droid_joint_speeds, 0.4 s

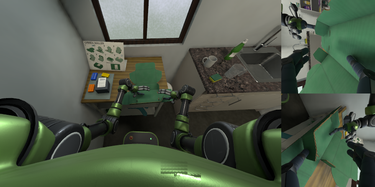R joints 16 0 100 20 -99 -86, 493 -177 93, 25 83 -50, 14 48 87, 99, tips 0 -59 146, 12 57 147, -12 57 147. L joints -9 11 79 26 -84 -80, 538 -25 67, 6 -91 -40, -1 40 -92, 98, tips 0 58 146, 12 -57 147, -12 -57 147. Torso joints 678. Base. Camera 95 1 864, 47 2 -88, 4 -100 0

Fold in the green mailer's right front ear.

[-0.29, -0.01, -0.05, 0.00, 0.03, -0.05, 0.22, 0.000, 0.000, 0.000, 0.000, 0.000, 0.000, 0.000, 0.000, 0.000, 0.00, 0.00, 0.01, 0.00, 0.00, 0.00, 0.00, 0.000, 0.002, 0.000, 0.000, 0.000, 0.000, 0.000, 0.000, 0.000, 0.000, 0.000, 0.000, 0.000]
